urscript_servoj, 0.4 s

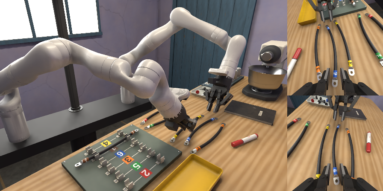R joints 24 66 -5 32 -34 66 89, 687 173 67, 0 64 -76, 97 20 17, 23. L joints -28 52 -13 61 -25 76 123, 661 395 67, 10 -55 -83, -99 5 -15, 26. Camera 1055 -333 469, -71 57 -41, 63 78 0
servoj([0.4275, 1.1570, -0.0955, 0.5532, -0.5852, 1.1593, 1.5457]) # right
rq_move(187) # right
servoj([-0.4908, 0.9020, -0.2188, 1.0632, -0.4311, 1.3219, 2.1418]) # left
rq_move(178) # left

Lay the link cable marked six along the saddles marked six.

servoj([0.4226, 1.1932, -0.1024, 0.5251, -0.5840, 1.1645, 1.5699]) # right
servoj([-0.4893, 0.9249, -0.2204, 1.0721, -0.4296, 1.2930, 2.1549]) # left
